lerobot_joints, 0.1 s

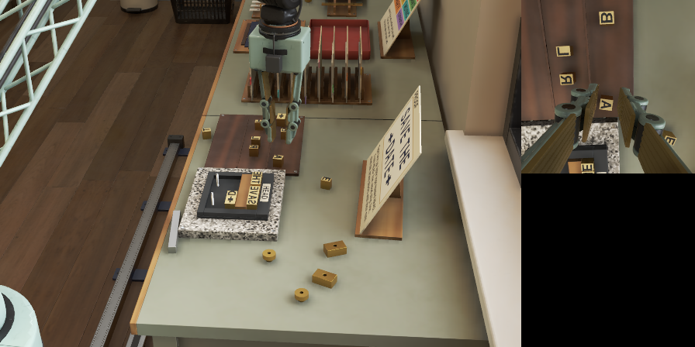R joints 31 42 92 0 47 -24, 752 -426 77, 0 0 -100, -11 -99 0, 29. Torso joints 54. Base. Camera -830 -664 923, 84 15 -51, 17 -99 -2
{"j1.pos": 30.5, "j2.pos": 41.9, "j3.pos": 91.6, "j4.pos": -0.2, "j5.pos": 46.6, "j6.pos": -24.0, "grip.pos": 17, "t1.pos": 54.0, "forward.pos": 0.0, "left.pos": 0.0, "turn_left.pos": 0.0}

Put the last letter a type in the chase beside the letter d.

{"j1.pos": 30.7, "j2.pos": 42.0, "j3.pos": 93.0, "j4.pos": -0.1, "j5.pos": 45.1, "j6.pos": -24.2, "grip.pos": 17, "t1.pos": 53.9, "forward.pos": 0.1, "left.pos": 0.1, "turn_left.pos": 0.0}
